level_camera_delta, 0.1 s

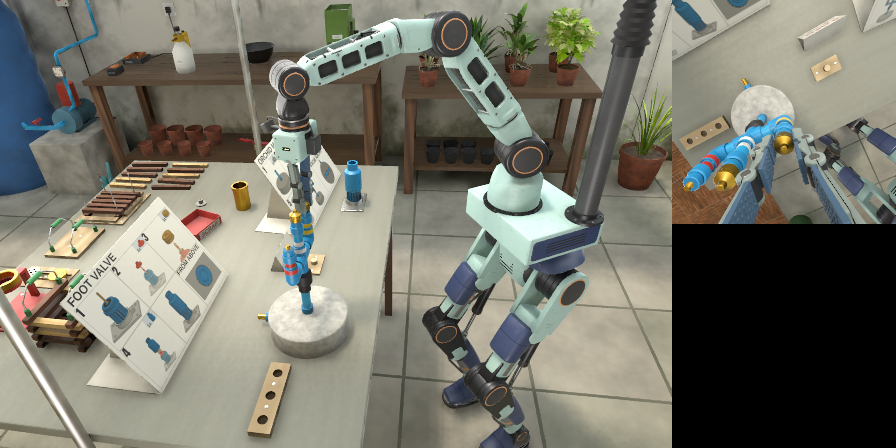R -112 579 957, 0 100 0, 38 0 93, 24. Base. Camera 915, -4 56 83, 100 6 0

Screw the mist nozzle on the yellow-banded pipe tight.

R500499500500553500476 B500500500
